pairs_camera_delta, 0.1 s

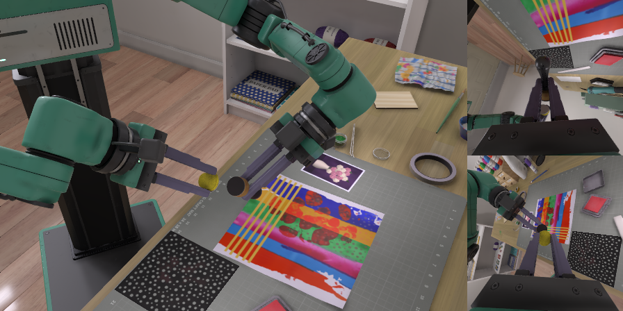R -44 37 690, 69 30 66, -31 95 -11, 23. L 18 54 771, -72 68 17, 57 71 -42, 12. Camera 679, 0 -76 -65

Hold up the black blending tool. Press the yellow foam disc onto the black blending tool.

R: position x=+6 y=+0 z=+7 rotation rx=+1.6 ry=+1.3 rz=+0.3 grip=-1 | L: position x=-8 y=+1 z=-5 rotation rx=-0.6 ry=-0.5 rz=+1.7 grip=-12
